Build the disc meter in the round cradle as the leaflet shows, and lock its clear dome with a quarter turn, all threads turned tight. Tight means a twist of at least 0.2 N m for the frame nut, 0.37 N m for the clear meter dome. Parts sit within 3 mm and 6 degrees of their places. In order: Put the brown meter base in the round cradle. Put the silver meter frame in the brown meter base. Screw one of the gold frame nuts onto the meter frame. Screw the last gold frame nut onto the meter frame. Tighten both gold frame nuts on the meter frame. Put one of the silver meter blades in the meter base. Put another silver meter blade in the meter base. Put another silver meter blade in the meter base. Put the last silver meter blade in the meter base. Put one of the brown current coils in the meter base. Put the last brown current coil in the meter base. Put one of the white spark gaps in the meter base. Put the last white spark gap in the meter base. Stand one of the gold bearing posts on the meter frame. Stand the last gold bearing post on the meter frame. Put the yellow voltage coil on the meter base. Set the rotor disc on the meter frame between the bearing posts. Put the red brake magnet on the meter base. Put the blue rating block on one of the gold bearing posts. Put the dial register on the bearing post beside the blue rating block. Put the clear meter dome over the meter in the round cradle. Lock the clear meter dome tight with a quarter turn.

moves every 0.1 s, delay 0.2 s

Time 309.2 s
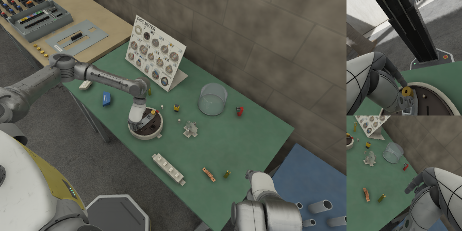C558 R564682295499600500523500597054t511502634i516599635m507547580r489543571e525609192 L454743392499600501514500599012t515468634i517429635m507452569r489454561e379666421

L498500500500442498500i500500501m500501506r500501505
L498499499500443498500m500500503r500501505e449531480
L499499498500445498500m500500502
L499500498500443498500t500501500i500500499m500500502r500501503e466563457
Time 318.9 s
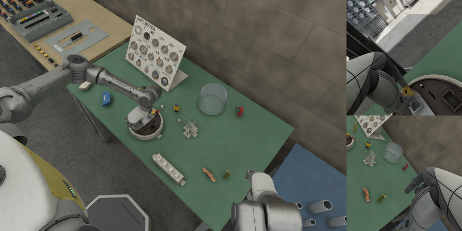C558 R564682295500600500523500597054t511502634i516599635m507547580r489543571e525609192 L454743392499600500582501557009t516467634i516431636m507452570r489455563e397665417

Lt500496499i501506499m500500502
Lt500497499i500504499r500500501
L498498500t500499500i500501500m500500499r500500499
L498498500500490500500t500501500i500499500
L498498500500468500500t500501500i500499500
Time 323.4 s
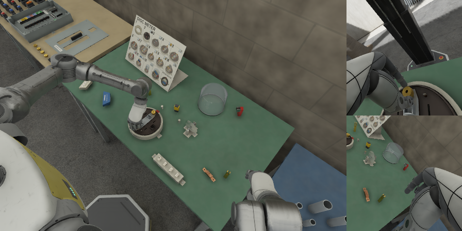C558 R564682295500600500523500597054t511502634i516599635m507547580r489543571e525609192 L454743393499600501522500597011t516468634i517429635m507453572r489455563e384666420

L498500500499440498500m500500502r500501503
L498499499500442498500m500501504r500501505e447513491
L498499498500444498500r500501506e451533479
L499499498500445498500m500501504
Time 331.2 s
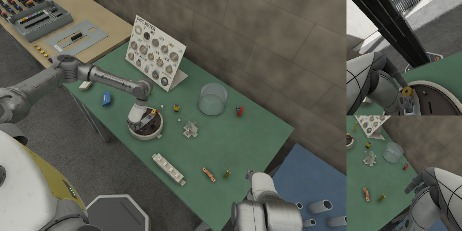C558 R564682295500600500523500597054t511502634i516599635m507547580r489543571e525609192 L454744392500600499548501588009t516468634i516432636m507453580r489457571e386667419

L499499500500529500500
L499500500501520500500t500498500
L499499500501508500500t500498499
hold
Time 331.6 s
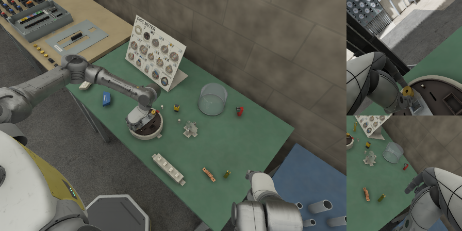C558 R564682295499600500523500597054t511502634i516599635m507547580r489543571e525609192 L454743392500600499580500560009t516467634i516431635m507453580r489457571e396665417

hold
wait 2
Lt500502500i500500499
Lt499505500i500497499
Lt499505500i500496499
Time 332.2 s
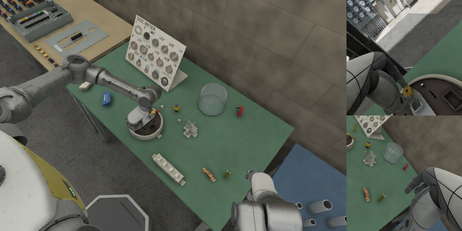C558 R564682295500600500523500597054t511502634i516599635m507547580r489543571e525609192 L454743392500600500582500557009t516467634i516431635m507453580r489457571e397665417

Lt499505501i500496500
L499497500t499504501i499498501
L499490500
L499485500500496500500i500501501
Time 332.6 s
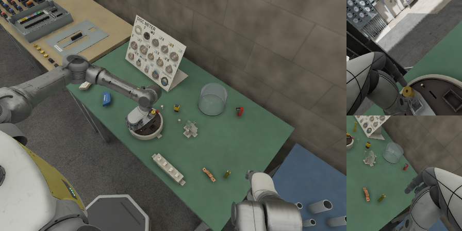C558 R564682295500600500523500597054t511502634i516599635m507547580r489543571e525609192 L454743392500600500582500558014t515470634i517427635m507453580r489457571e397665417

L498486500500486501500t500500499i500501500
L498490500499477501500t500499500
L498493500499471500500e482498506
L498495500499468500500e478497507
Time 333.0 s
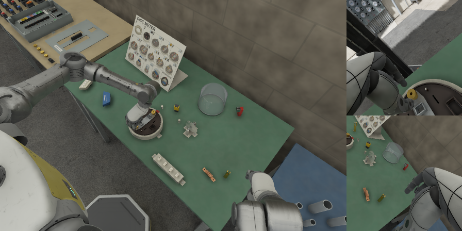C558 R564682295499600500523500597054t511502634i516599635m507547580r489543571e525609192 L454738392499600500573501568016t515472634i516427636m507453580r489457571e395663418

L498495501499467500500e475500506
L499494500499467500500e472501505
L499494500499466499500e470500505
L499495500499466499500
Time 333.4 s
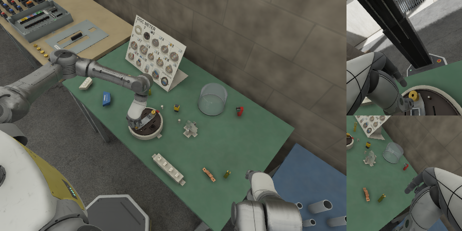C558 R564682295500600500523500597054t511502634i516599635m507547580r489543571e525609192 L454736392499600499534502594016t515472634i516427635m507453580r489457571e386662421

L498495500499467499500
L498496500499467499500
L498500500499467499500
L498504500499467499500
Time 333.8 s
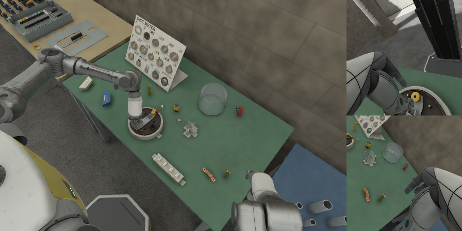C558 R564682295500600500523500597054t511502634i516599635m507547580r489543571e525609192 L454734392500600498484502599016t515472634i516427635m507453580r489457571e372662423

L498505500499467498500
L498505500499467498500
L497505499500467499500
L498505499500467499500
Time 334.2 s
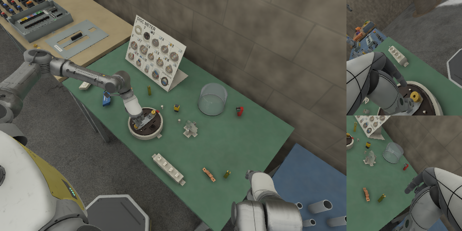C558 R564682295499600500523500597054t511502634i516599635m507547580r489543571e525609192 L454735393502600497439503579016t515472634i516427635m507453580r489457571e358663422

L499505498500467498500
L498505498500466497500
L498505498500466498500
L498505499501467498500
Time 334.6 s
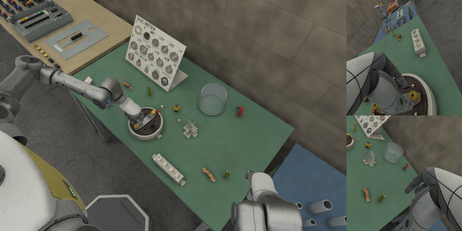C558 R564682295499600500523500597054t511502634i516599635m507547580r489543571e525609192 L454737393503600497409504541016t515472634i516427635m507453580r489457571e346668419

L499506499501470498500
L499506499501475499500
L499504499501486499500
hold
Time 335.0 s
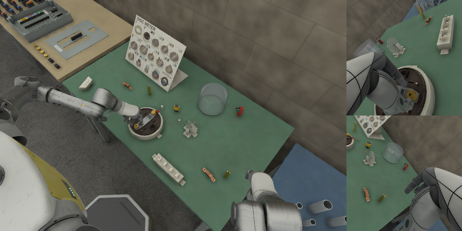C558 R564682295500600500523500597054t511502634i516599635m507547580r489543571e525609192 L454740393506600499400506496016t515472634i516427635m507453580r489457571e339687406

hold
hold
Li500499500
Lt499506501i501491502m500499506r500501503
Lt497520502i503478502m499490531r499501521
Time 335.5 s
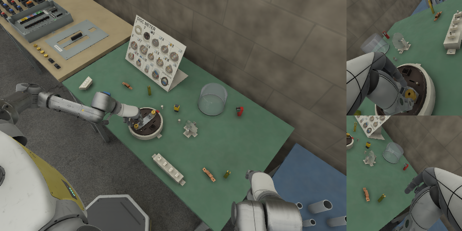C558 R564682295500600500523500597054t511502634i516599635m507547580r489543571e526610192 L454740392507600500401507488016t515472634i516427635m507453580r489457571e338693402

Lt495531500i506468500m498462550r498478551
Lt495531497i506472498m498438545r499449556
Lm501445523r500436537
L499499500i503493498m501473504r501451510
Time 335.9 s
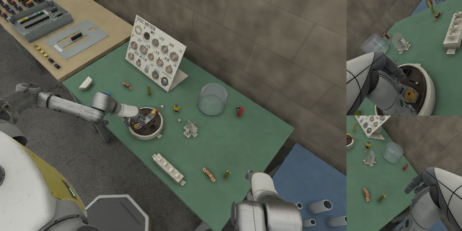C558 R564682295500600500523500597054t511502634i516599635m507547580r489543571e525609192 L454740392507600500401507488064t511496636i521399637m505432623r488450610e338693402

Lm502490499r501478499
Lm501496500r500490498
Lt501494501i501499500m500503500r500500499
L498500500t501491501i501501499m500509500r500505499
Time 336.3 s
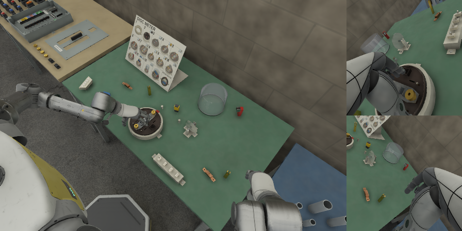C558 R564682295500600500523500597054t511502634i516599635m507547580r489543571e525609192 L454740392507600500401507488103t509509633i524392636m506389635r489390632e338693402

L498500501501500501500t502489501i500505499m500512500r500509499
L499500501t502489500i500508499m500511500r500510500
L499500500500500500500t502489500i500509499m500511500r500510500
Lt502489500i500510500m500511500r500511500
